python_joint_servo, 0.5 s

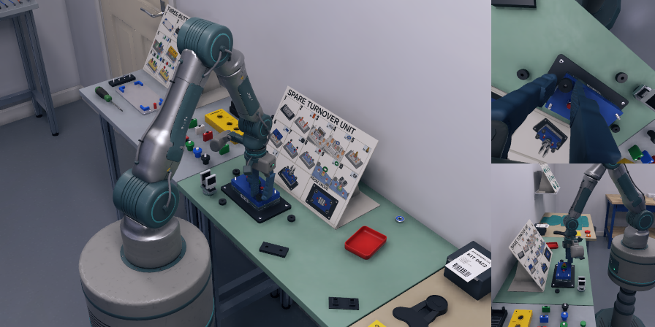R joints -3 31 125 -1 25 -2, 463 24 936, -1 -1 -100, -10 100 -1, 29. Torso joints 260. Base. Camera -745 -1081 2218, 59 56 -58, 68 -74 -2
arm.servo_j([-0.057, 0.548, 2.175, -0.014, 0.428, -0.029])
arm.gripper.move(0.029)
torso.move(0.260)
base.move(0.000, 0.000, 0.000)

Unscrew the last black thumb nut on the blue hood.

arm.servo_j([-0.038, 0.563, 2.140, -0.010, 0.438, 1.139])
